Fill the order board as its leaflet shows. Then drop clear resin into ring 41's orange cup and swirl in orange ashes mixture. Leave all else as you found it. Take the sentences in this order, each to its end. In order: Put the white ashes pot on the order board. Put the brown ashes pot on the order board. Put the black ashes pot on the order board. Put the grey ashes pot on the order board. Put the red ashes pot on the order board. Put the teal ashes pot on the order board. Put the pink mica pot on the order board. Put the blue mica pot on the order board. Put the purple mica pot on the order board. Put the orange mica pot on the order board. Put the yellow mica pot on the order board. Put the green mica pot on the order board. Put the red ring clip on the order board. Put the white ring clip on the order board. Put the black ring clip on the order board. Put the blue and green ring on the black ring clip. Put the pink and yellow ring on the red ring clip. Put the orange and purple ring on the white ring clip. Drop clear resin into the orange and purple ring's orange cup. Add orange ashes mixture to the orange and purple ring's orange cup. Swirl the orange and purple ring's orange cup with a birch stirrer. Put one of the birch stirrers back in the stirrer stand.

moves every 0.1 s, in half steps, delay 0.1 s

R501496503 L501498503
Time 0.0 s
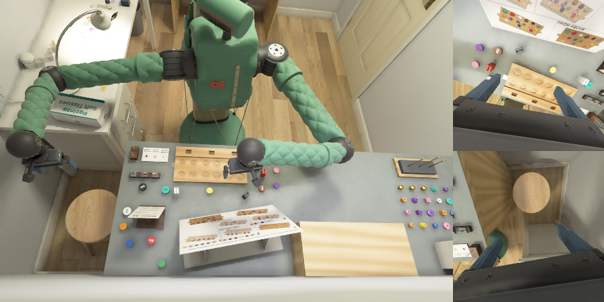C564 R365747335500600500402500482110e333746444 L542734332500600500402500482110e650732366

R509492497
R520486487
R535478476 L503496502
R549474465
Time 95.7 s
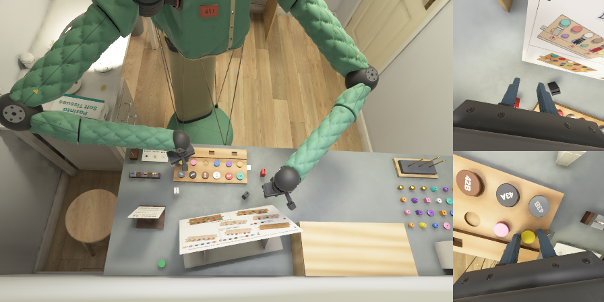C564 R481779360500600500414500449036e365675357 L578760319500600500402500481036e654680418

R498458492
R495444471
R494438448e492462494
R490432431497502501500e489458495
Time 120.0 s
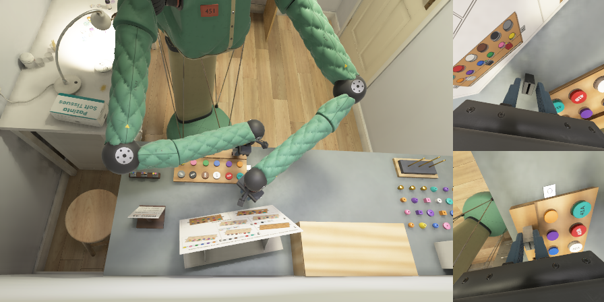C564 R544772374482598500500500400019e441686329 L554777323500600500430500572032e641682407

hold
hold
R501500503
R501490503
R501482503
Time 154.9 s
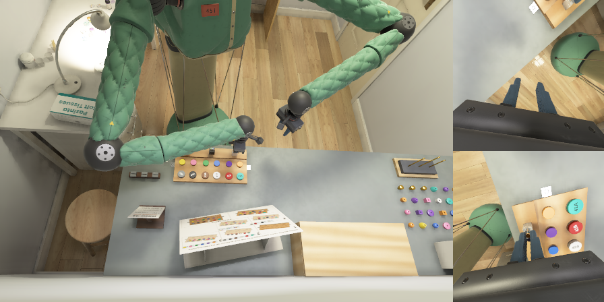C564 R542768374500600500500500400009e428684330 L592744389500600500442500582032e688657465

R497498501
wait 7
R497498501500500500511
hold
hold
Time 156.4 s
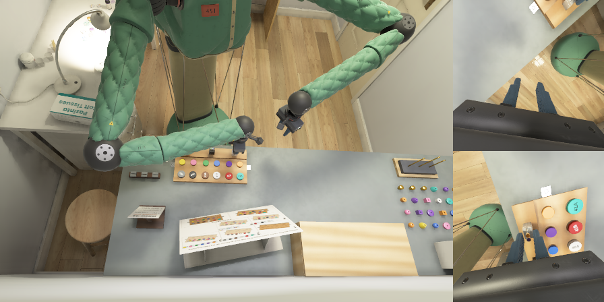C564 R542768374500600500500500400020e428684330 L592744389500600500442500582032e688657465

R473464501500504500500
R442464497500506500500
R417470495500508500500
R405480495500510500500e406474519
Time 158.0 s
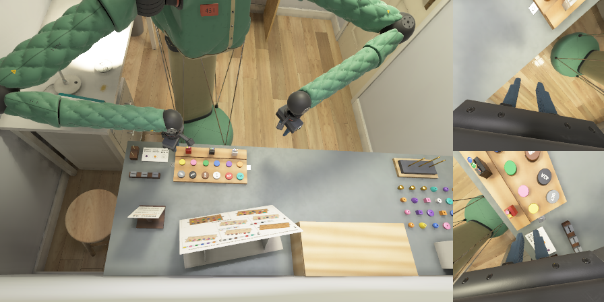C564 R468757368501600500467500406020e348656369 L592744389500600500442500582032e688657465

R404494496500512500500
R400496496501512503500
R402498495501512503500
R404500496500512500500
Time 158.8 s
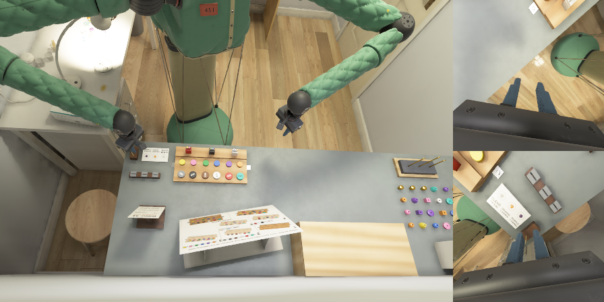C564 R428759365500600500451500413020e326638400 L592744389500600500442500582032e688657465

R492520502499502502500
R499512502
R501506503
hold
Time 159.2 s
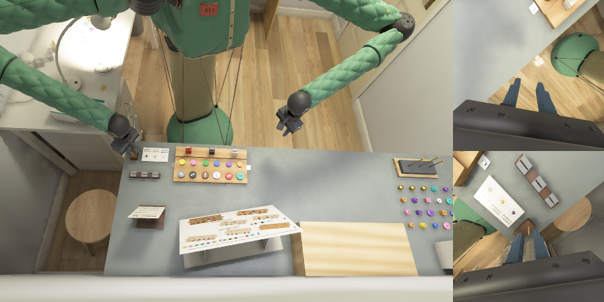C564 R426763365500600500450500413020e327639400 L592744389500600500442500582032e688657465

hold
hold
hold
hold
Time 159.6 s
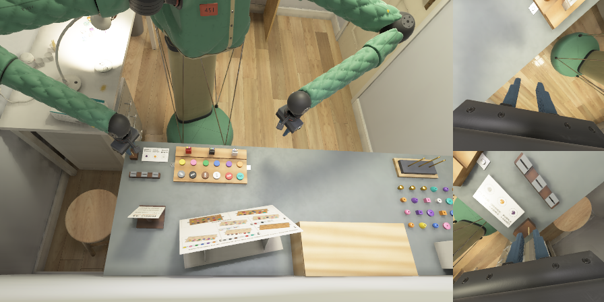C564 R426764365500600500450500413020e327639399 L592744389500600500442500582032e688657465

hold
R505496503
hold
R503496502
hold
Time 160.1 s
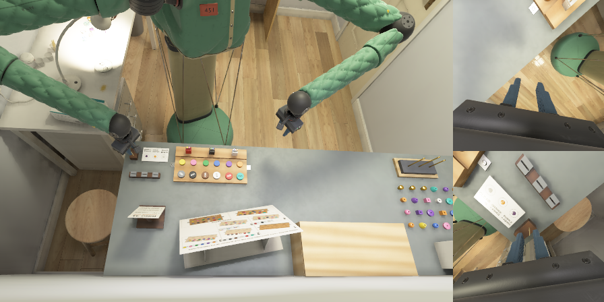C564 R426763365500600500450500413020e327639399 L592744389500600500442500582032e688657465

hold
R498506503500500500494
R495514504
R495526504
R499534502
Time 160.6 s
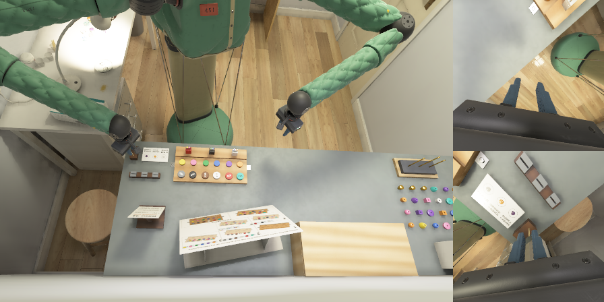C564 R426768365500600500450500413014e327640398 L592744389500600500442500582032e688657465

R501530503
R502522504
R501514503
R501508503
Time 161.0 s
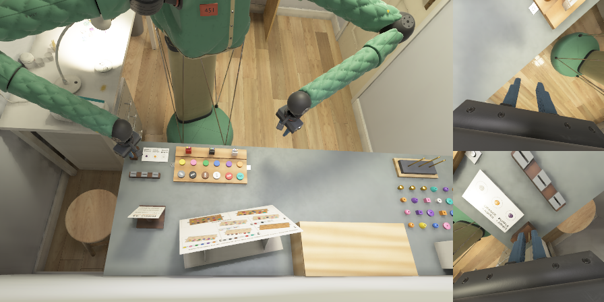C564 R426773365500600500450500413014e329643395 L592744389500600500442500582032e688657465

R501502503
hold
hold
R501498503500500500497
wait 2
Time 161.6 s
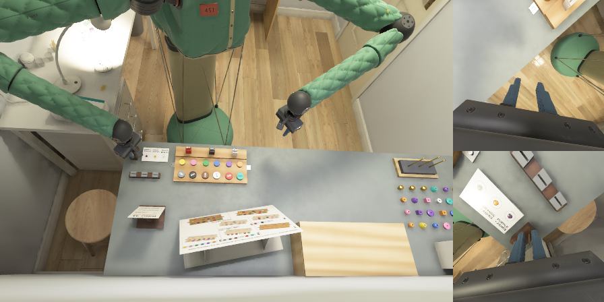C564 R426774365500600500450500413014e329643394 L592744389500600500442500582032e688657465

R501496503500500500497
hold
R501496503500500500497
hold
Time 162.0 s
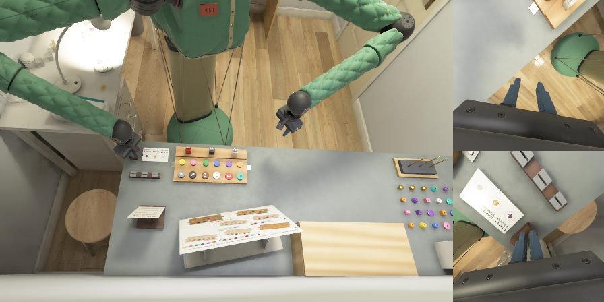C564 R426774365500600500450500413002e329643394 L592744389500600500442500582032e688657465

L501498503
R502492501
R502484501
R501472503
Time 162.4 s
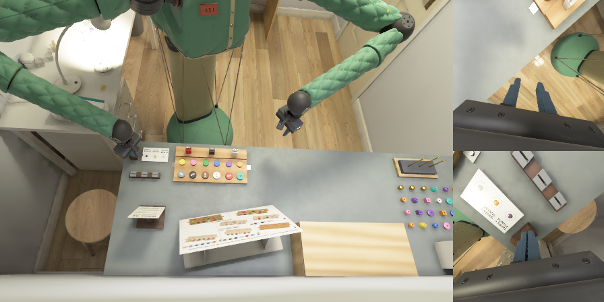C564 R426772365500600500450500413002e329642395 L592744389500600500442500582032e688657465

R501462503
R501460503
R501466503
R503468502
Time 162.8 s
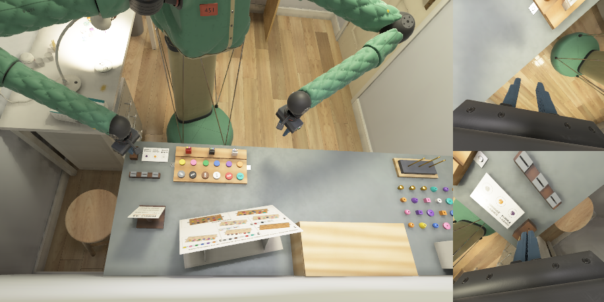C564 R425765365500600500450500413002e327639399 L592744389500600500442500582032e688657465

R508466503
R524468504
R548476503
R569488505
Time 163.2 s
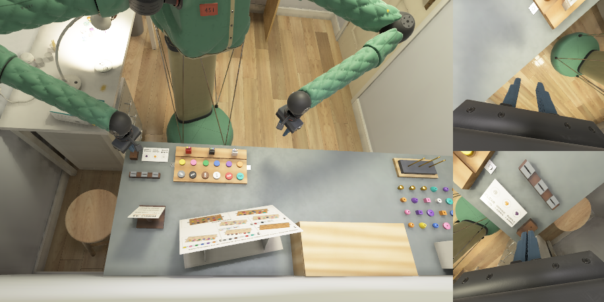C564 R431759365500600500450500413002e328640397 L592744389500600500442500582032e688657465

R580500505
R586508504e549552415
R588510505e558548409
R579512504
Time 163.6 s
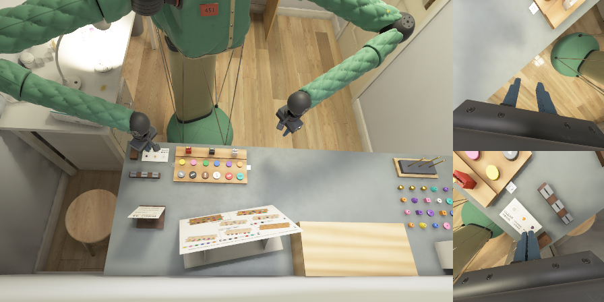C564 R452761366500600500450500413002e337650381 L592744389500600500442500582032e688657465

R562520508
R542524506
R521524504
R507520504
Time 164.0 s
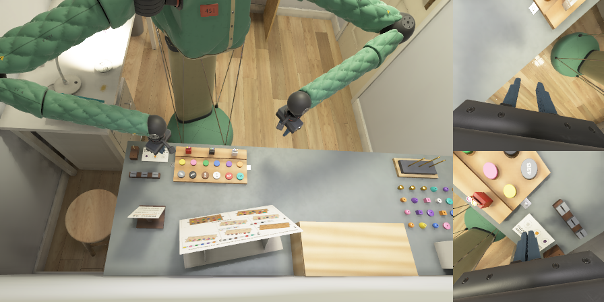C564 R459766367500600500450500413002e345656371 L592744389500600500442500582032e688657464

R502514504
R502506501
hold
hold
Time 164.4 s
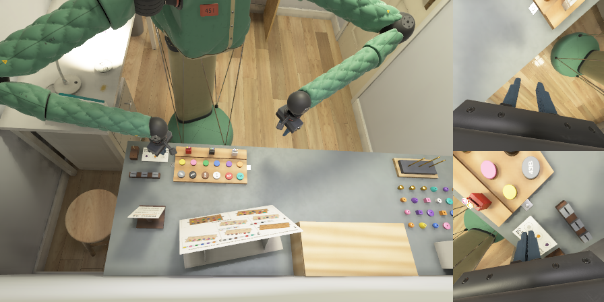C564 R459768367500600500450500413002e346658370 L592744389500600500442500582032e688657465

hold
R501508503
R502518504
R502520504
R501514503
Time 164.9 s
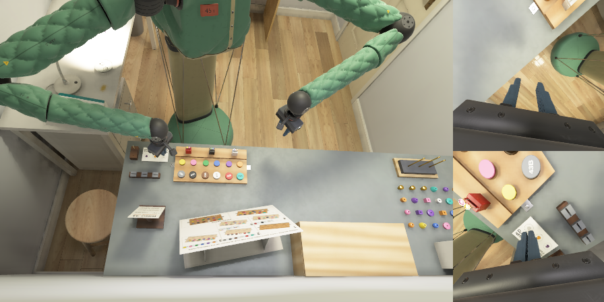C564 R460771367500600500450500413002e348659370 L592744389500600500442500582032e688657465

R501508503
R501504503
hold
hold
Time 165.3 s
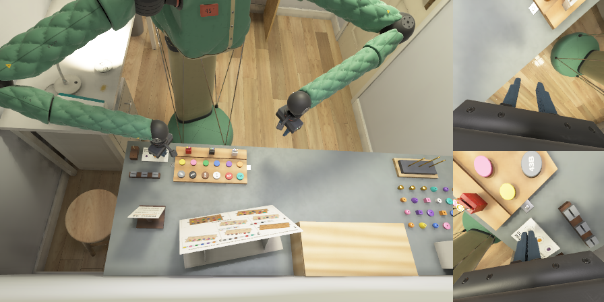C564 R459773367500600500450500413002e348660369 L592744389500600500442500582032e688657465

hold
hold
hold
hold
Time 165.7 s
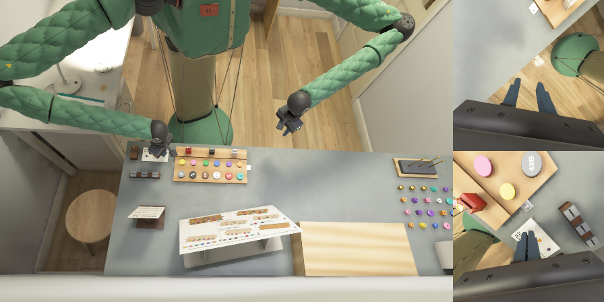C564 R459773367500600500450500413002e348660369 L592744389500600500442500582032e688657465

hold
R501496503
R501488503
R502480501
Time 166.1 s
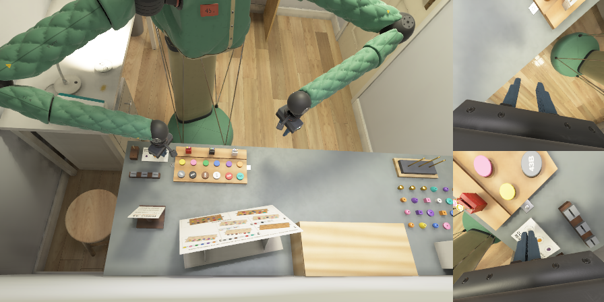C564 R459773367500600500450500413002e348660370 L592744389500600500442500582032e688657465

R503468502
R509456504
R526442505
R544434505
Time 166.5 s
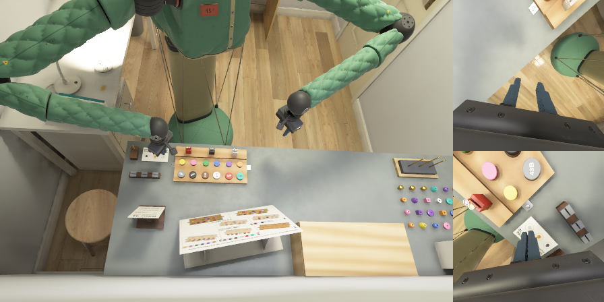C564 R461766367500600500450500413002e347658370 L592744389500600500442500582032e688657465

R564436504e542504451
R579442507
R588450508
R591458508
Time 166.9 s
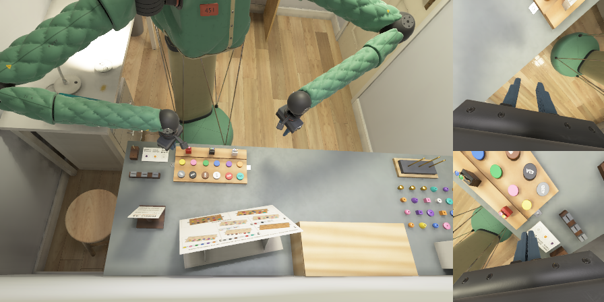C564 R476752368500600500450500413002e358660358 L592744389500600500442500582032e688657465

R591462508e589522427
R594466510e599520427
R595470508e603522432
R597474509e607522436
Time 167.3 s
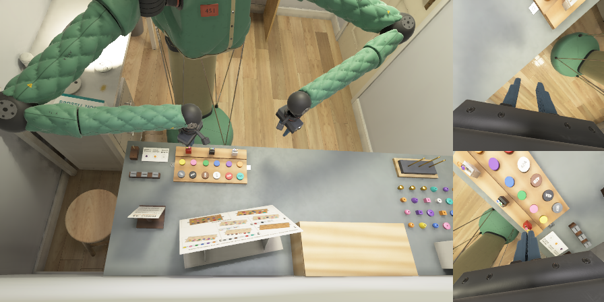C564 R499744370500600500450500413002e378665344 L592744389500600500442500582032e688657464

R597480509e612522443
R597486509e611520449
R599492510
R600496509
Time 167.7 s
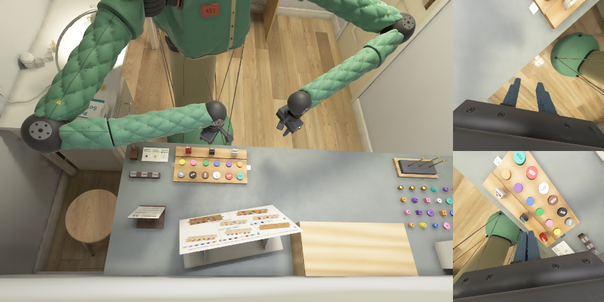C564 R518742371500600500450500413002e403669333 L592744389500600500442500582032e688657465

R597504506
R591516508
R574530508
R553540507498500499500e564526494
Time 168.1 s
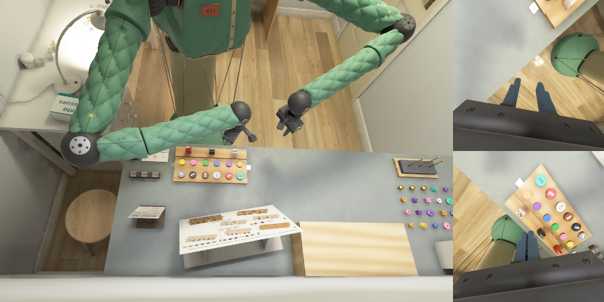C564 R539744373500600500450500413002e424676328 L592744389500600500442500582032e688657465

R527538503
R509530501
R499520502
R497512501
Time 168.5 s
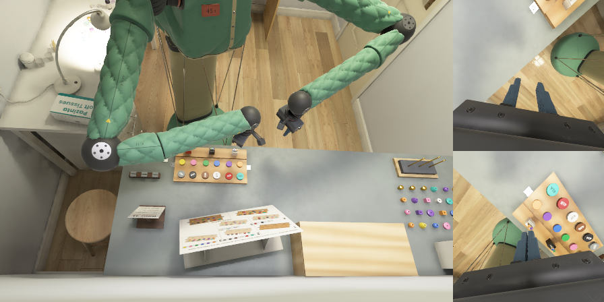C564 R545752373500600500450500413002e429679329 L592744389500600500442500582032e688657465

hold
hold
hold
hold
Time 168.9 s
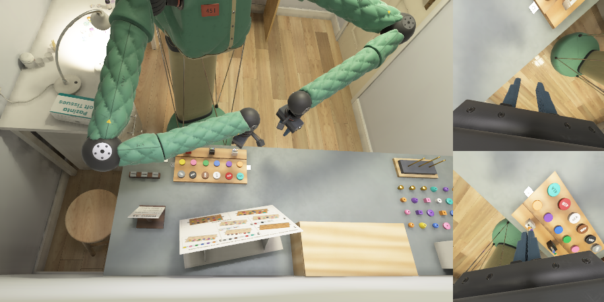C564 R545754373500600500450500413002e429680329 L592744389500600500442500582032e688657465

hold
R494498501
hold
hold
hold
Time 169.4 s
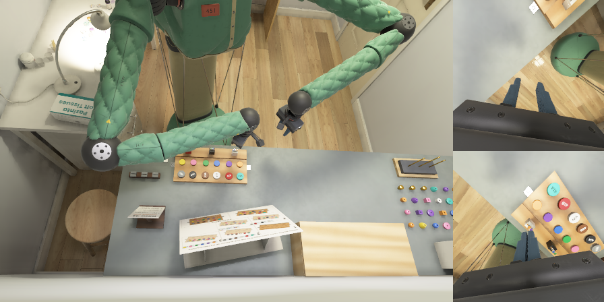C564 R544754373500600500450500413002e428680329 L592744389500600500442500582032e688657465

R497510501
R496520499
R497516501
R497508501
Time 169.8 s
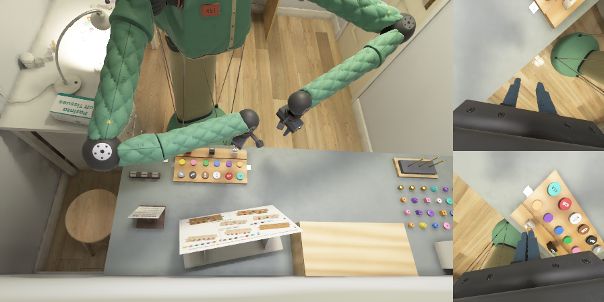C564 R544757373500600500450500413002e428682329 L592744389500600500442500582032e688657465

hold
hold
R499498502
hold
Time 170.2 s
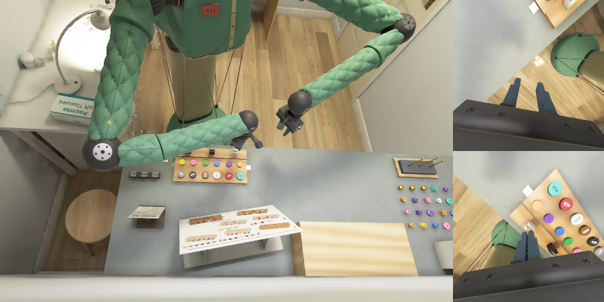C564 R544757373500600500450500413002e428682330 L592744389500600500442500582032e688657465

hold
hold
hold
hold
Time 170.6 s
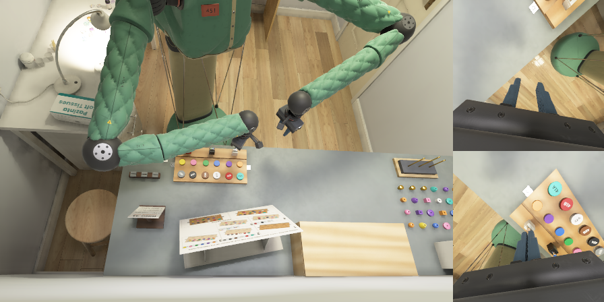C564 R544758373500600500450500413002e428682330 L592744389500600500442500582032e688657465

hold
hold
R497490501
R497482501
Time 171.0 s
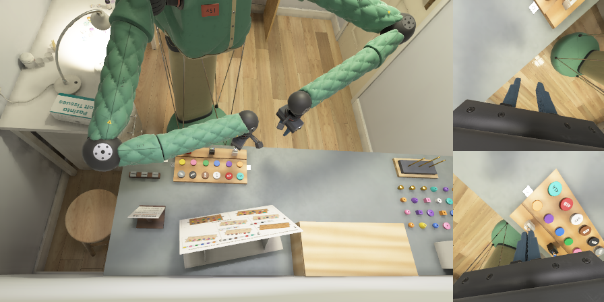C564 R544757373500600500450500413002e428682329 L592744389500600500442500582032e688657465

R499480502
R498482503
R496488502
R497494501
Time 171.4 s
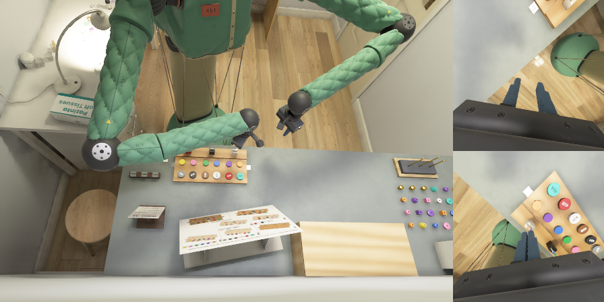C564 R544754373500600500450500413002e428680329 L592744389500600500442500582032e688657465

hold
hold
R487484498 L484506499497498505516
R472470496 L468514498492494512500
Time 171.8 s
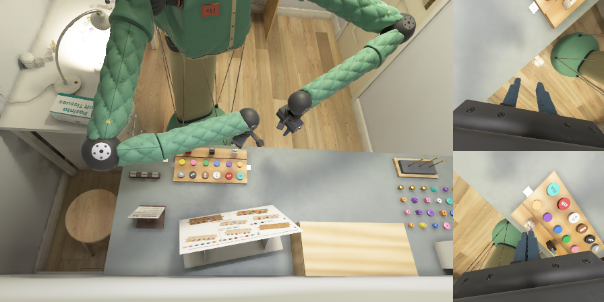C564 R543752373500600500450500413002e427680329 L591745389499600499442500581032e688658465

R446468491e450472503 L455520496486492517500
R425476491e424470510 L448522492484492521500
R406482486e403470520 L443524491482492524500
R400488484e397472528 L443526491479490524500
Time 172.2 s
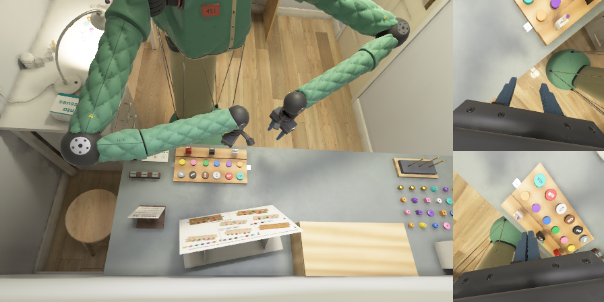C564 R529747370500600500450500413002e411673331 L581750387484598487437500578048e687665467

R396490484e393470535 L445528492478490526500
R397492485 L448524492477490528500
R396496486 L448522492475490527500
R397500489 L450522493476488525500
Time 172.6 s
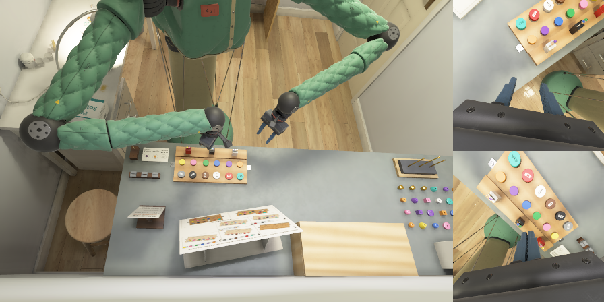C564 R506746366500600500450500413002e385667340 L569756385468590469431500573048e686676473

R399506493 L451522491476488525500
R398512495e407468561 L451522491473490526500
R399520500 L450522493473490526500
R402528502 L448524495475490524500
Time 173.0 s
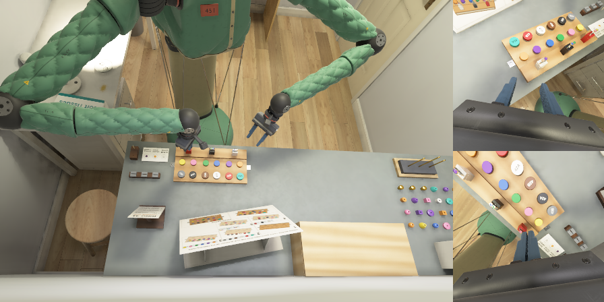C564 R483749364500600500450500413002e363660355 L558761382456576451426500567048e682691481

R409534507 L447524493474490521500
R411538508 L446526491474490521500e457588532
R412546509 L450532481480492516500e457576510
R417550510 L458534472487494508500e458560487
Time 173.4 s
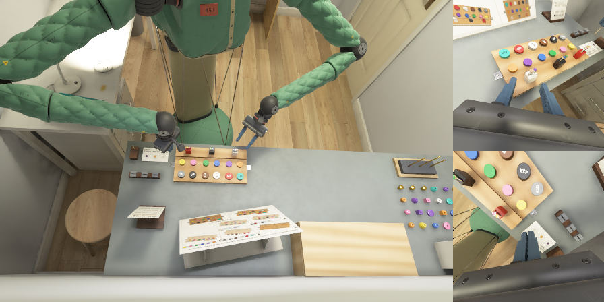C564 R464758365500600500450500413002e347656369 L547767379450560437421500562048e673709487

R427550509 L469528470e467544478
R442544507 L481520475
R463538509 L489514488
R479528506 L494506494
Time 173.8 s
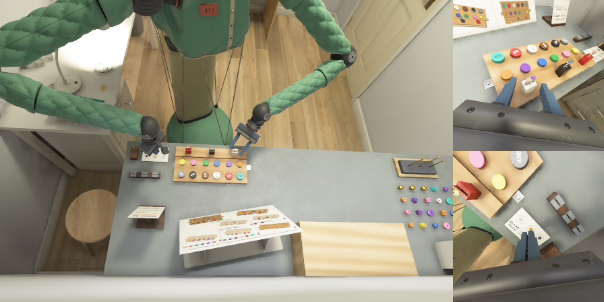C564 R450770366500600500450500413002e340654377 L541773373451558435421500561048e668716483

R492518504 L498500499
R498510503
R501508503
R501508503
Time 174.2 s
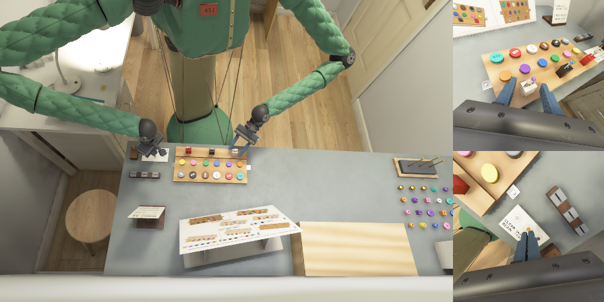C564 R449772367500600500450500413002e340654378 L541773373451557435421500561048e667717483

R501506503
hold
hold
hold
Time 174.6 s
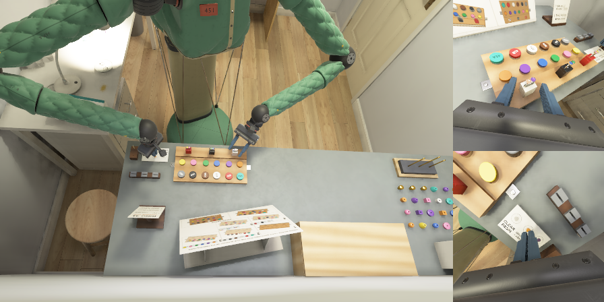C564 R449773367500600500450500413002e341655377 L541773373451557435421500561048e667717483

hold
hold
hold
L503498502
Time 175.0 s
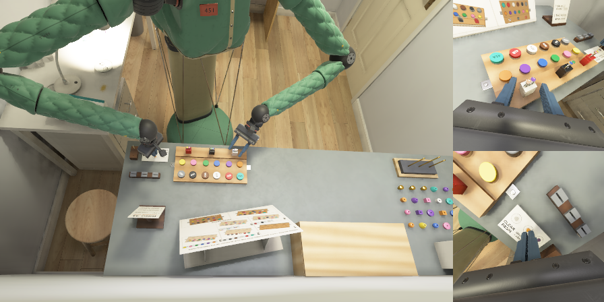C564 R449773367500600500450500413002e341655377 L541773373451557435420500561048e667717483

hold
hold
hold
R501490503 L501498503500500500478
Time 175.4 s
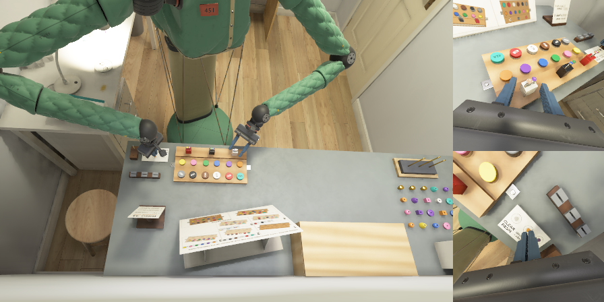C564 R449773367500600500450500413002e341655377 L542773373451557435421500561048e667716483

R503480502
R512470501
R524462499
R545452497
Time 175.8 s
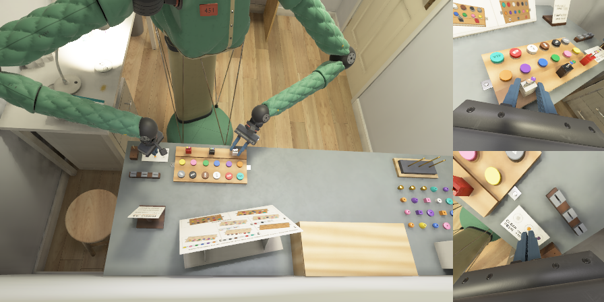C564 R451768366500600500450500413002e341654377 L541773373451558435421500561032e667716483

R563446496e535508454
R577444496 L503498502500500500493
R585446499 L503498502500500500504
R588450501
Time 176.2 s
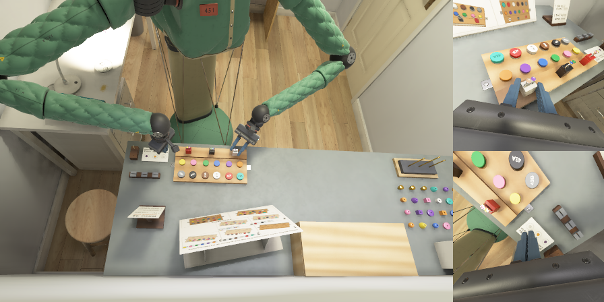C564 R470755365500600500450500413002e350657366 L542773373450557435421500561032e668716483

R593454501
R597460506e584524424
R599468510e592522422 L501498503500500500500
R600474511
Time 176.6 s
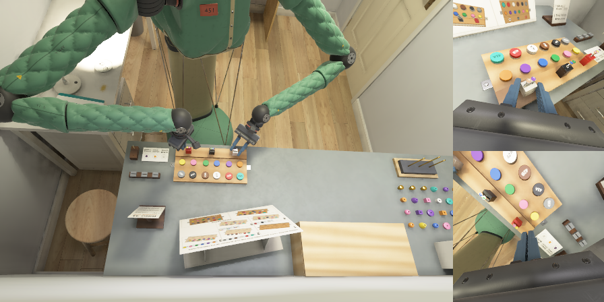C564 R488748366500600500450500413002e367662351 L542773373450557435421500561032e668716483

R601480514
R600486516
R599492517e610528443
R600498519e614526448
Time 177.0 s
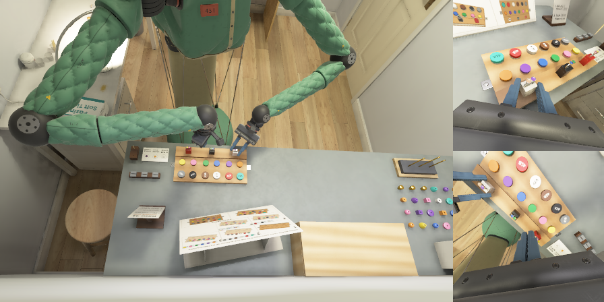C564 R510746369500600500450500413002e391669338 L542773373450557435421500561032e667716483

R599502517e614530458
R599508520e614532465
R596512518e610530472
R584516510
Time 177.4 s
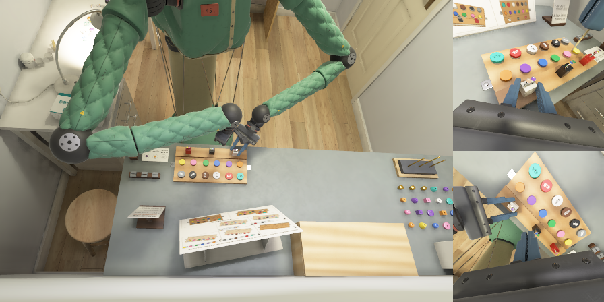C564 R534748373500600500450500413002e416675330 L542773373450557435421500561032e667716483

R570518506
R548520500
R528518497
R514514497
